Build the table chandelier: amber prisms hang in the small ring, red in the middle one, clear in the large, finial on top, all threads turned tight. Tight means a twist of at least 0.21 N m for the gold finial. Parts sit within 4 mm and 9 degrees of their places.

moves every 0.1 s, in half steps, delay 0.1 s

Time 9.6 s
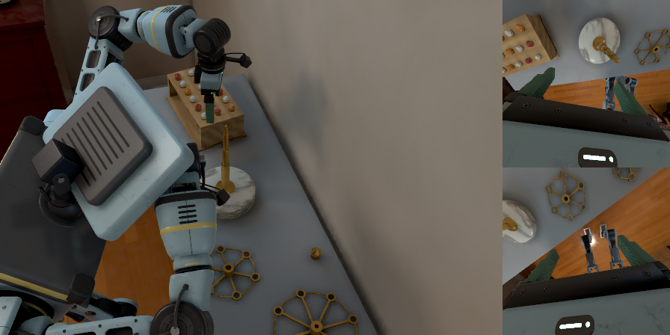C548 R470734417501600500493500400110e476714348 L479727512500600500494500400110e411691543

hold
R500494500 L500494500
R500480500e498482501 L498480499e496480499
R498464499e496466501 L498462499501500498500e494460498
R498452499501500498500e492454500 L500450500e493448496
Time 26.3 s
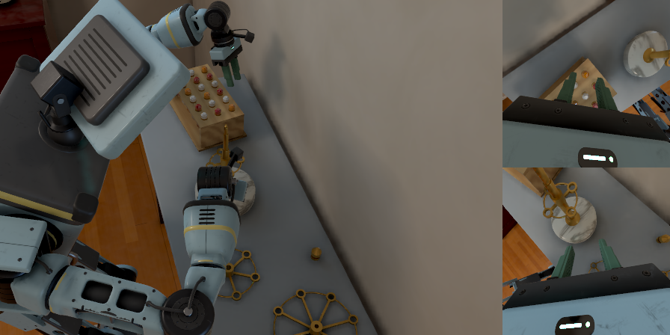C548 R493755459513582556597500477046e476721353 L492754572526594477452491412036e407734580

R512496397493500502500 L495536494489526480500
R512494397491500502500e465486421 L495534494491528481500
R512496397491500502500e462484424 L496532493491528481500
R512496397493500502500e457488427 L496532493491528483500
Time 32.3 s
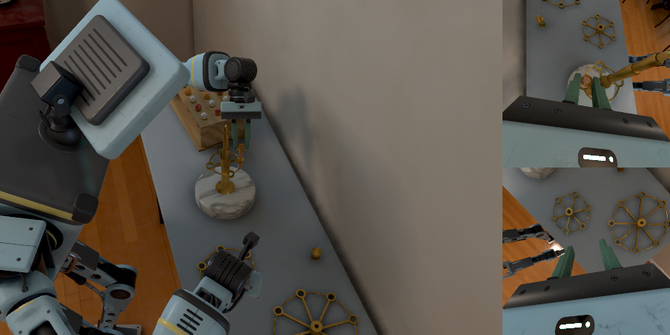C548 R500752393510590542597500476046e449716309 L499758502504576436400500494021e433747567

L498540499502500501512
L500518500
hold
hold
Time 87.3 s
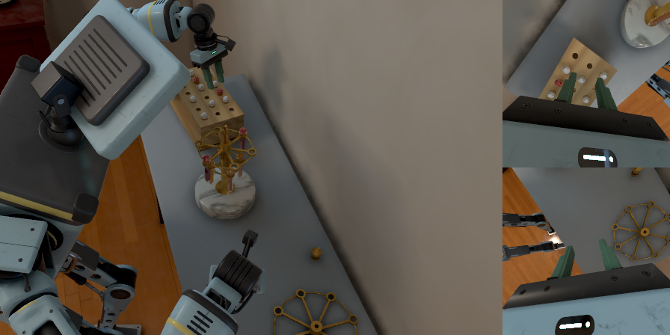C548 R500752393502590543600500494046e451717311 L478754569520596483434500425036e391716583

L510546574500472500500
L504558551502482501500
L501554525502492499500
L502542507
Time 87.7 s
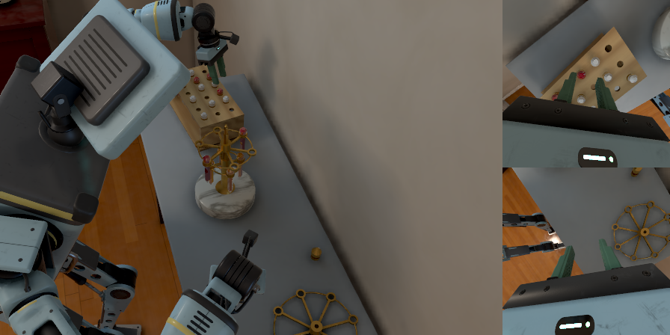C548 R500752393502590543600500494046e451717311 L480764588523597488455499411036e391716583

L500524500
hold
hold
hold
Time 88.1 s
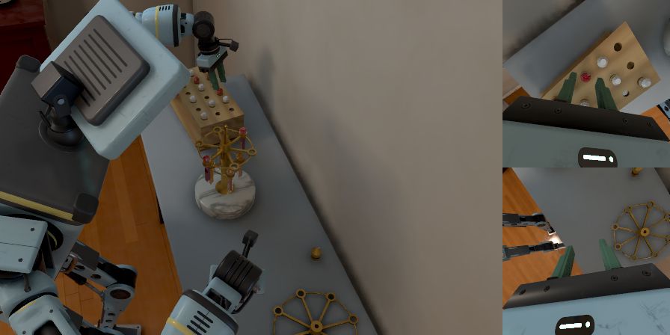C548 R500752393502590543600500494046e451717311 L480770589524597489455500411036e391717583

L502516499
L502532499
L502534501
L500528500
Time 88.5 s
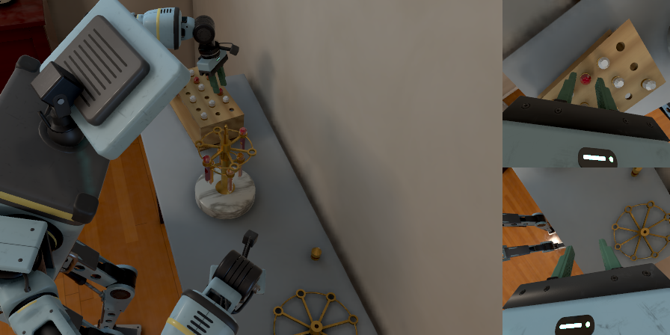C548 R500752393502590543600500494046e451717311 L481775589523597489455500411036e391717583

L498516499
L500504500
hold
L501500498500500500464
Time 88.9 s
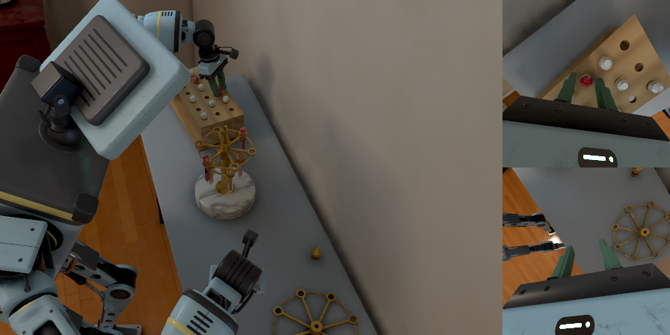C548 R500752393502590543600500494046e451717311 L481778589524597489455500410036e391717583

hold
L500500500
hold
L500486500
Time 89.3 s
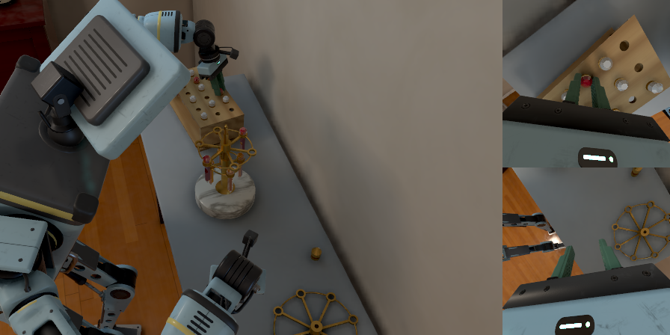C548 R500752393502590543600500494046e451717311 L481778589524596489455500411020e391717583

L500462500
L500432500
L500408500
L504396495
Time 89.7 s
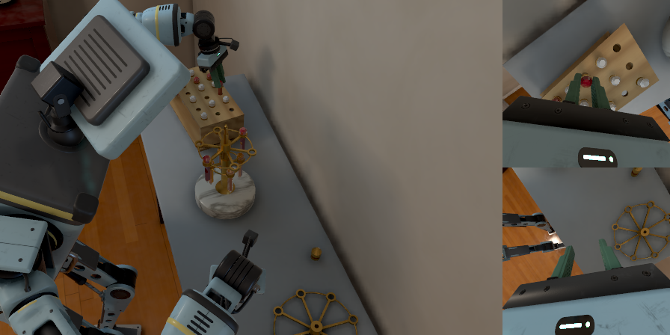C548 R500752393502590543600500494046e451717311 L481767589524596489455500411020e391717583

L509398484
L518412459
L531434430
L541448412
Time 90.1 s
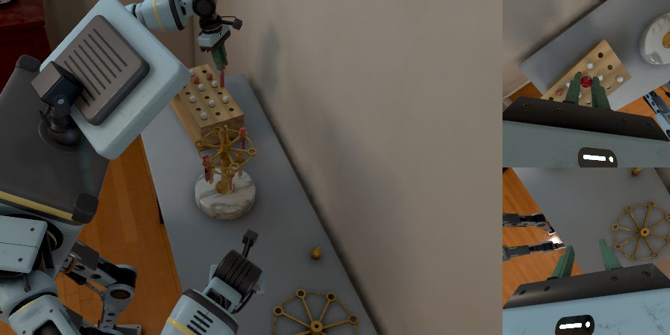C548 R500752393502590543600500494046e451717311 L483746582524597489455501410020e395716583

L542456406
L543460404
L541460404498500499500
L543458404
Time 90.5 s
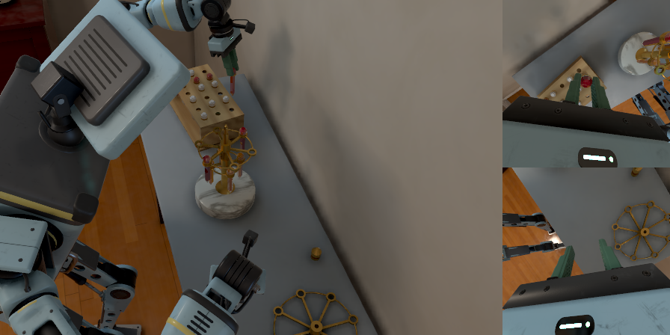C548 R500752393502590543600500494046e451717311 L493736561523597489456501410020e407710583

L543458404
L541460404e575468480
L540460401e574466474
L535468402e569464470
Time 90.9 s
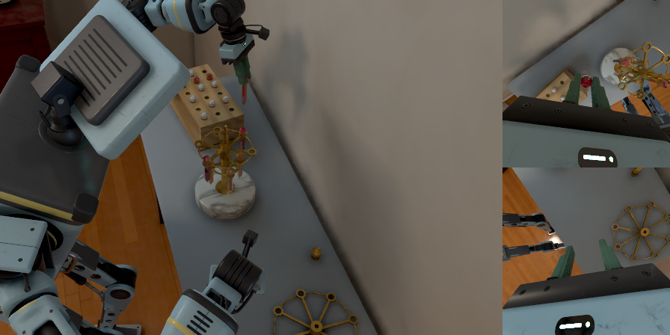C548 R500752393502590543600500494046e451717311 L500728542524597489456501410020e422702580

L530470398498500499500
L521480392
L512488389
L504498393e555478462
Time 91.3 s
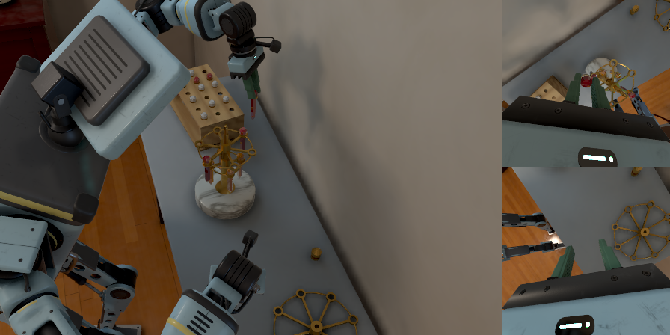C548 R500752393502590543600500494046e451717311 L507722517523597489456500410020e437693572

L501508398e553486461
L500520423
L498528458
L498524485
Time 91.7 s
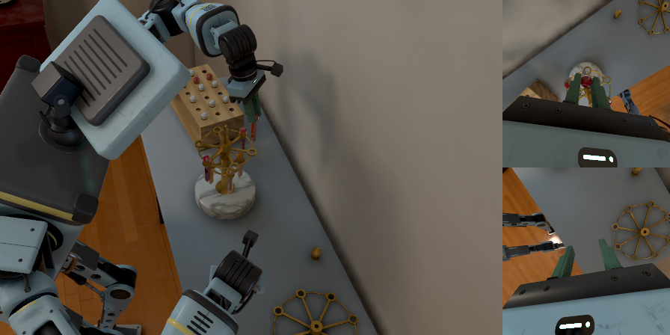C548 R500752393502590543600500494046e451717311 L507724497523597489456501410020e448689564

L501512498
hold
L500500500
hold
L498506499
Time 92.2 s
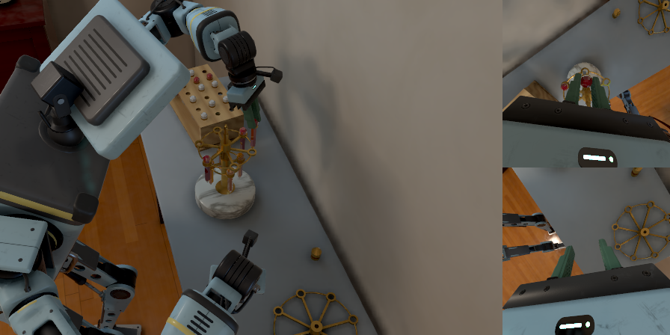C548 R500752393502590543600500494046e451717311 L507727496523597489456500410020e449690563

L499518498
L499538496
L499560498
L498572499e502534509
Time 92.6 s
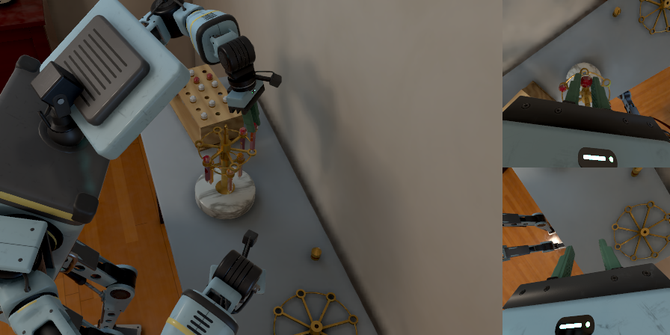C548 R500752393502590543600500494046e451717311 L507730496524597489456500410020e449691564

L498576499
L501568498
L501548498
L498528499500500500513
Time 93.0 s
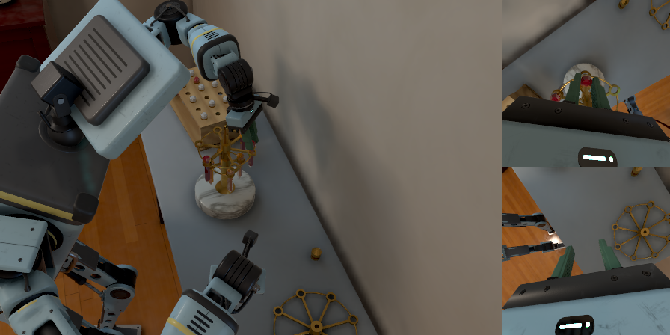C548 R500752393502590543600500494046e451717311 L507747495523597489456500410020e449697565

hold
hold
hold
hold
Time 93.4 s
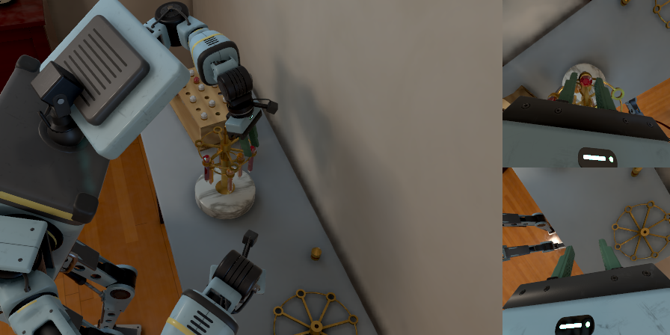C548 R500752393502590543600500494046e451717311 L507751495524597489456500410033e449698565

hold
hold
L500470500
L498444506500500500503
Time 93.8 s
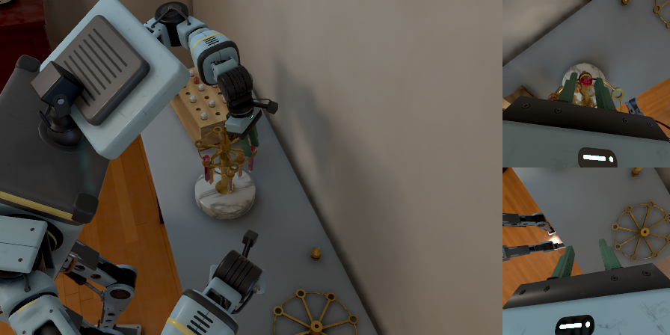C548 R500752393502590543600500494046e451717311 L506750495523597489456500410033e449698565

L487444530
L474464561e450506535
L463492583e432526547
L458518594
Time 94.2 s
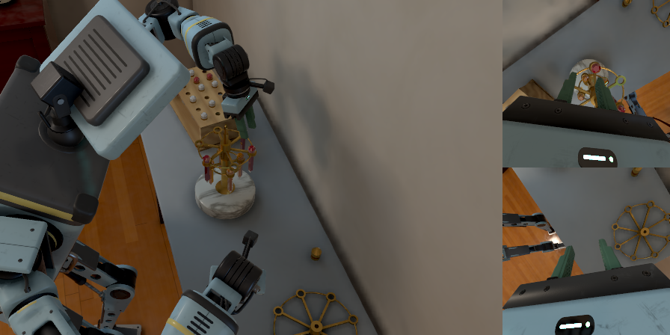C548 R500752393502590543600500494046e451717311 L503740504524596489456500410036e443696569

L457526598
L457526598
L457526598
L457528598
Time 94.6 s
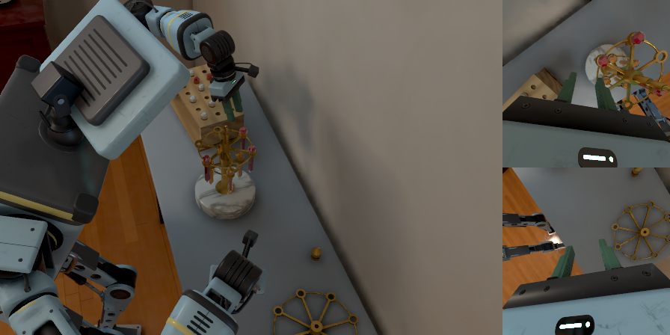C548 R500752393502590543600500494046e451717311 L493746526524596488456500410036e423704580

L457528598
L457528598
L457526598
L457526598e425526499
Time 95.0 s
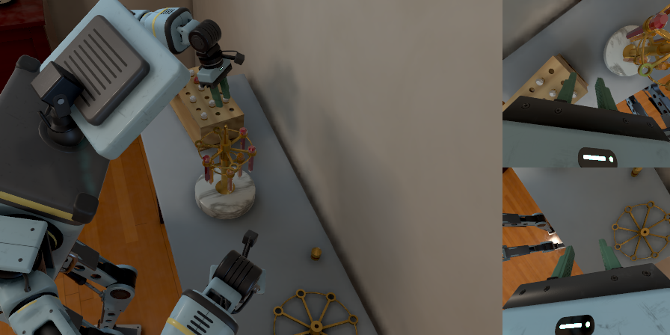C548 R500752393502590543600500494046e451717311 L484752548524596488455500410036e403713583

L454526599e431516494
L455526597502500501500
L457526598
L457526598
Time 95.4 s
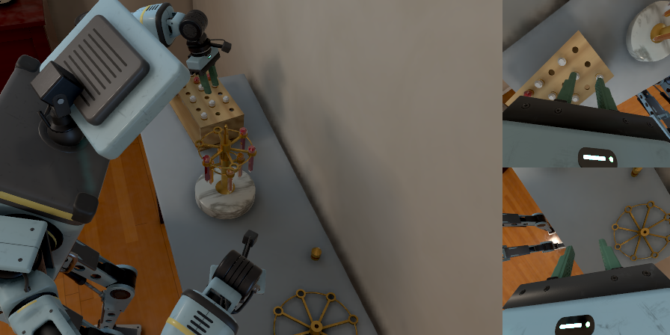C548 R500752393502590543600500494046e451717311 L474758570523596488455500411036e386718582

L457526598502498501500
L457526598
L458526594502500501500e475506493
L462528587e485500495
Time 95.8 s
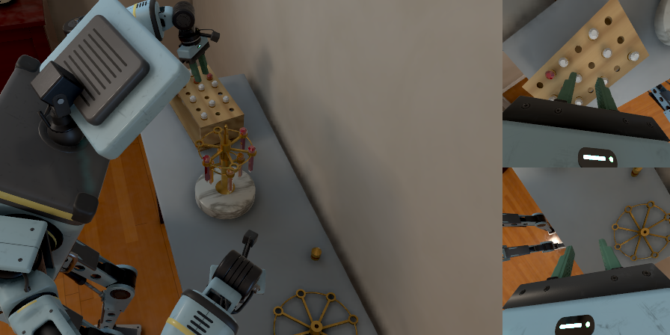C548 R500752393502590543600500494046e451717311 L464763591524596488456500410036e378722580

L474530561
L486532533
L494520513
hold
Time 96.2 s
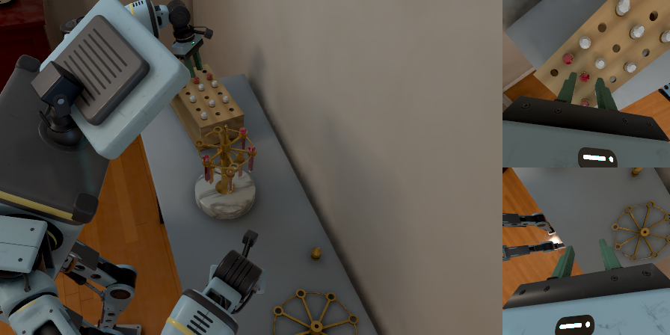C548 R500752393502590543600500494046e451717311 L459770603523597488456500410036e375722579

hold
L502516501
L502534501
L502536501
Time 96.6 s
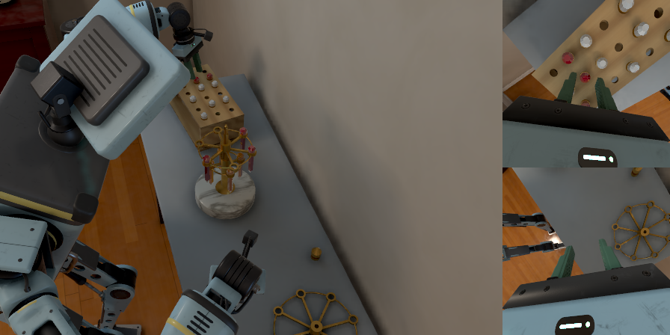C548 R500752393502590543600500494046e451717311 L459773603523597489456500410036e375722579

L502528499
L501516498
hold
L500500500
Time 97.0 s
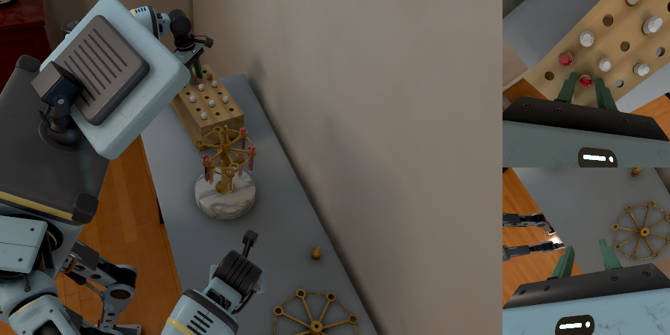C548 R500752393502590543600500494046e451717311 L460778603523597489456500410036e375723579

L500500500500500500464
hold
hold
hold
